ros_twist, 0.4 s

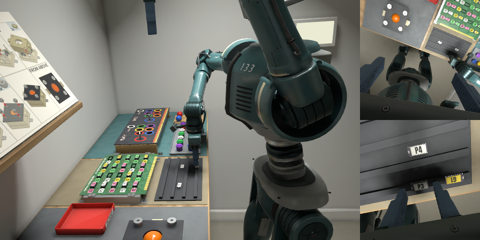R 232 -278 908, 0 1 -100, -15 -99 -1, 43. L 353 0 1438, 0 0 -100, 0 -100 0, 110. Base. Camera 339 830 1482, -5 -94 -34, -100 7 -7

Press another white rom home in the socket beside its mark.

right_twist: {linear: {x: 0.000, y: 0.001, z: -0.049}, angular: {x: 0.00, y: 0.00, z: 0.00}}
right_gripper: {position: 0.043}
left_twist: {linear: {x: 0.000, y: 0.000, z: 0.000}, angular: {x: 0.00, y: 0.00, z: 0.00}}
left_gripper: {position: 0.110}
cmd_vel: {linear: {x: 0.000, y: 0.000}, angular: {z: 0.000}}
